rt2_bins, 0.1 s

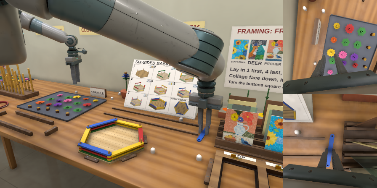R 715 -279 14, 1 -5 -100, 30 -95 5, 17. L 461 533 122, 0 0 -100, -72 -69 0, 36. Base. Camera 50 -682 440, 59 74 -32, 78 -62 -1

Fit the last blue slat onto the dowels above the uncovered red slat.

0 128 128 137 128 128 128 255 128 128 128 128 128 128 184 128 128 128
